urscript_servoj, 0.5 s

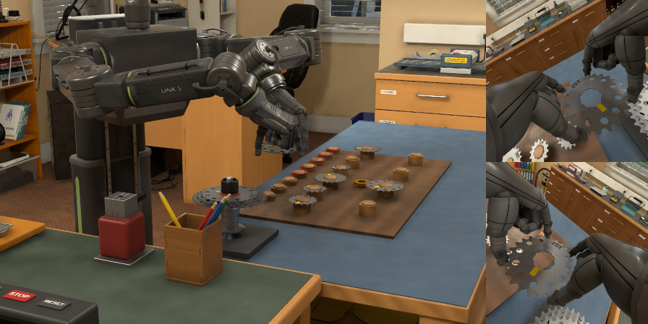R joints 87 26 -75 62 100 -65 -4, 646 -68 177, -19 22 -96, 75 66 0, 50, tips 11 -4 104, 11 81 106, 5 37 57, -9 34 52, -18 34 47. L joints 96 19 -91 91 56 -81 105, 606 -7 177, 12 -27 -96, -91 -41 0, 49, tips 13 3 104, 13 -81 105, 5 -37 62, -8 -33 55, -18 -33 50. Torso joints 707. Base. Camera 1718 -1119 557, -72 64 -26, 67 75 -1
servoj([1.5125, 0.4555, -1.3118, 1.0859, 1.7533, -1.1269, -0.0668]) # right
rq_move(96) # right
set_thumb([0.011, -0.004, 0.104]) # right
set_index([0.011, 0.081, 0.106]) # right
set_middle([0.005, 0.037, 0.057]) # right
set_ring([-0.009, 0.034, 0.052]) # right
set_little([-0.018, 0.034, 0.047]) # right
servoj([1.6775, 0.3230, -1.5911, 1.5816, 0.9817, -1.4129, 1.8368]) # left
rq_move(99) # left
set_thumb([0.013, 0.003, 0.104]) # left
set_index([0.013, -0.081, 0.105]) # left
set_middle([0.005, -0.037, 0.062]) # left
set_ring([-0.008, -0.033, 0.055]) # left
set_little([-0.018, -0.033, 0.050]) # left
set_torso([0.707])
set_base([0.000, 0.000, 0.0000])

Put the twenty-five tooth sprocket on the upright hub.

servoj([1.5138, 0.4527, -1.3175, 1.0911, 1.7478, -1.1263, -0.0524]) # right
rq_move(144) # right
set_thumb([0.015, 0.001, 0.105]) # right
set_index([0.012, 0.077, 0.106]) # right
set_ring([-0.008, 0.034, 0.052]) # right
set_little([-0.018, 0.034, 0.046]) # right
servoj([1.6767, 0.3253, -1.5902, 1.5823, 0.9821, -1.4101, 1.8365]) # left
rq_move(145) # left
set_thumb([0.017, -0.003, 0.105]) # left
set_index([0.014, -0.077, 0.106]) # left
set_ring([-0.008, -0.034, 0.055]) # left
set_base([0.012, -0.033, -0.1828])
